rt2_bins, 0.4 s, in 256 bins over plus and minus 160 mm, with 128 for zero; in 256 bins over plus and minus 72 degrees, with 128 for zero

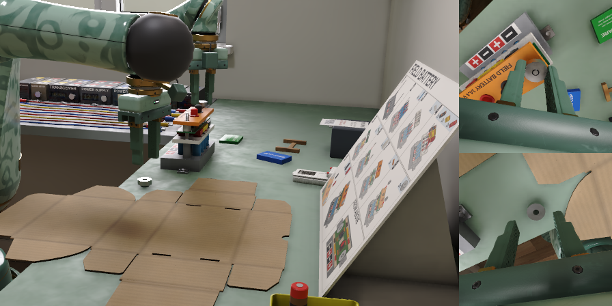R 396 -119 63, 0 0 -100, -68 -74 0, 44. L 563 108 129, -1 -1 -100, 97 25 -1, 25. Base. Camera 241 -1140 352, 29 92 -26, 96 -29 3

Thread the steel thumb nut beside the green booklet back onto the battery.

0 128 128 128 128 128 128 154 128 128 130 128 128 83 254 128 128 128
